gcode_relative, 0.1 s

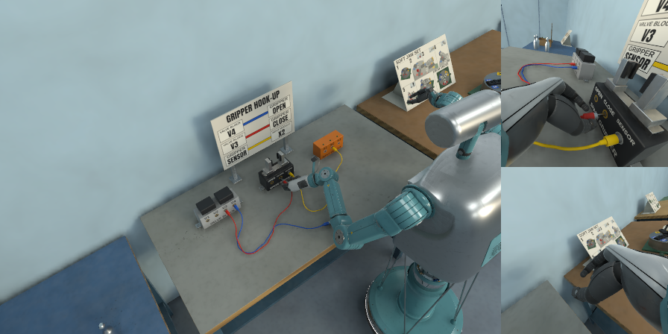R 520 -369 231, 74 34 -57, 42 -91 0, 15, tips 15 26 124, 15 68 126, 6 43 74. L 616 306 51, 81 3 -58, 4 -100 0, 11, tips 15 -29 124, 15 -65 125, 6 -44 71. Base. Camera -293 901 1301, 63 -30 -72, -54 -83 -14

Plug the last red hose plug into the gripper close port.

T2 G91 G1 X0.3 Y-0.3 Z-3.0 A0.0 B-2.2 C-1.0 S10.9
T2 M100 (middle) 0.0 0.1 1.5
